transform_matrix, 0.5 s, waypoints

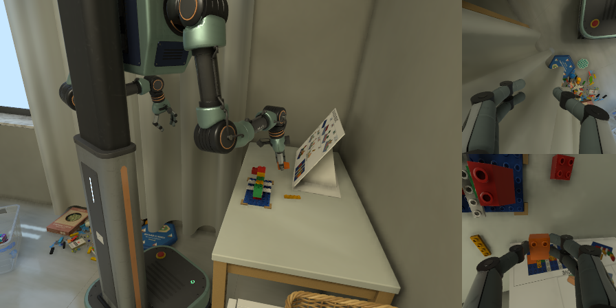R 469 -305 87, 36 -6 -93, 77 59 26, 25, tips 0 -21 145, 12 22 146, -12 22 147. L 333 278 134, 34 9 -94, -94 13 -33, 43, tips 0 31 145, 12 -30 147, -12 -30 147. Base. Camera -470 -796 569, 71 58 -40, 65 -76 6
right matrix: -0.534 0.766 0.359 0.469 0.806 0.589 -0.059 -0.305 -0.257 0.257 -0.932 0.087; gripper: 0.025; thumb: 0.000 -0.021 0.145; index: 0.012 0.022 0.146; middle: -0.012 0.022 0.147
left matrix: -0.090 -0.936 0.340 0.333 -0.988 0.128 0.089 0.278 -0.127 -0.328 -0.936 0.134; gripper: 0.043; thumb: 0.000 0.031 0.145; index: 0.012 -0.030 0.147; middle: -0.012 -0.030 0.147
base: 0.000 0.000 0.000

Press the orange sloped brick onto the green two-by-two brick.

right matrix: -0.305 0.895 0.326 0.430 0.938 0.342 -0.061 -0.310 -0.165 0.287 -0.944 0.095; gripper: 0.011; thumb: 0.000 0.005 0.133; index: 0.012 0.004 0.139; middle: -0.012 0.000 0.139
left matrix: -0.090 -0.936 0.340 0.333 -0.988 0.127 0.089 0.278 -0.126 -0.328 -0.936 0.135; index: 0.012 -0.029 0.146; middle: -0.012 -0.030 0.146
